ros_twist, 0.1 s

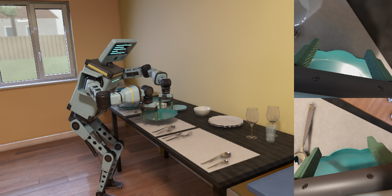R 522 -306 78, 4 10 -99, -97 26 -1, 91. L 597 -25 79, -2 -9 -100, 97 -24 0, 91. Base. Camera 868 -1877 566, -22 95 -21, 98 21 -7

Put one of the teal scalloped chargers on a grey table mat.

right_twist: {linear: {x: -0.002, y: 0.005, z: -0.099}, angular: {x: 0.00, y: 0.00, z: 0.00}}
right_gripper: {position: 0.090}
left_twist: {linear: {x: -0.005, y: 0.004, z: -0.106}, angular: {x: 0.00, y: -0.01, z: 0.03}}
left_gripper: {position: 0.090}
cmd_vel: {linear: {x: 0.000, y: 0.000}, angular: {z: 0.00}}
